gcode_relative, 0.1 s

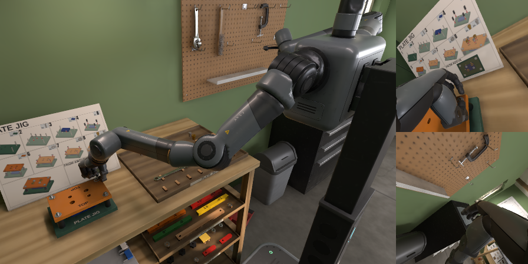R 474 -471 359, -5 -36 -93, 49 -82 29, 96, tips 17 -13 122, 29 106 123, 6 107 125, -18 107 121. L 559 612 74, 1 -1 -100, -95 -30 0, 5, tips 17 -31 107, 25 -61 109, 6 -43 75, -13 -40 66. Base. Camera -226 828 687, 64 -59 -49, -67 -74 1

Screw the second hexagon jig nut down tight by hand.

T2 G91 G1 X2.6 Y5.3 Z0.5 A0.0 B0.0 C0.0 S4.1
